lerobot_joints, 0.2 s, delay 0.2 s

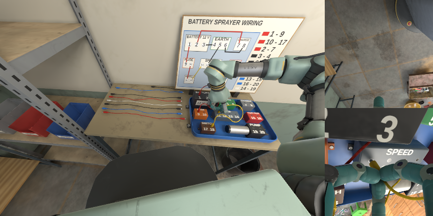R joints 104 54 -116 111 -132 121 -47, 406 -384 76, -20 -37 -91, -46 -78 42, 1, tips 0 -7 130, 9 4 132, -9 5 132. L joints 167 79 -117 129 -120 164 -107, 219 383 326, 0 0 -100, 0 -100 0, 142, tips 0 82 147, 71 -41 147, -71 -41 147. Torso joints 351. Base. Head -10 50. Camera 99 -12 531, 63 -11 -77, -17 -99 0
{"right_j1.pos": 103.8, "right_j2.pos": 54.3, "right_j3.pos": -115.8, "right_j4.pos": 111.1, "right_j5.pos": -132.3, "right_j6.pos": 121.4, "right_j7.pos": -46.8, "right_grip.pos": 1, "right_thumb_x.pos": 0.0, "right_thumb_y.pos": -6.8, "right_thumb_z.pos": 130.4, "right_index_x.pos": 8.6, "right_index_y.pos": 4.2, "right_index_z.pos": 132.4, "right_middle_x.pos": -8.7, "right_middle_y.pos": 4.6, "right_middle_z.pos": 132.3, "left_j1.pos": 167.4, "left_j2.pos": 79.4, "left_j3.pos": -117.1, "left_j4.pos": 129.2, "left_j5.pos": -120.3, "left_j6.pos": 164.3, "left_j7.pos": -106.6, "left_grip.pos": 100, "left_thumb_x.pos": 0.0, "left_thumb_y.pos": 82.0, "left_thumb_z.pos": 146.6, "left_index_x.pos": 71.1, "left_index_y.pos": -41.0, "left_index_z.pos": 146.5, "left_middle_x.pos": -71.1, "left_middle_y.pos": -41.0, "left_middle_z.pos": 146.5, "t1.pos": 351.2, "forward.pos": 0.0, "left.pos": 0.0, "turn_left.pos": 0.0, "pan.pos": -9.9, "tilt.pos": 50.1}

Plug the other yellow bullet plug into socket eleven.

{"right_j1.pos": 102.1, "right_j2.pos": 58.9, "right_j3.pos": -111.6, "right_j4.pos": 112.5, "right_j5.pos": -130.1, "right_j6.pos": 116.3, "right_j7.pos": -46.3, "right_grip.pos": 0, "right_thumb_x.pos": 0.0, "right_thumb_y.pos": -5.0, "right_thumb_z.pos": 129.3, "right_index_x.pos": -0.4, "right_index_y.pos": 0.2, "right_index_z.pos": 127.5, "right_middle_x.pos": -1.0, "right_middle_y.pos": 0.7, "right_middle_z.pos": 127.1, "left_j1.pos": 167.3, "left_j2.pos": 79.3, "left_j3.pos": -116.9, "left_j4.pos": 129.2, "left_j5.pos": -120.2, "left_j6.pos": 164.2, "left_j7.pos": -106.4, "left_grip.pos": 100, "left_thumb_x.pos": 0.0, "left_thumb_y.pos": 82.0, "left_thumb_z.pos": 146.6, "left_index_x.pos": 71.1, "left_index_y.pos": -41.1, "left_index_z.pos": 146.5, "left_middle_x.pos": -71.1, "left_middle_y.pos": -41.1, "left_middle_z.pos": 146.5, "t1.pos": 351.1, "forward.pos": 0.2, "left.pos": -0.1, "turn_left.pos": 0.0, "pan.pos": -9.9, "tilt.pos": 50.1}
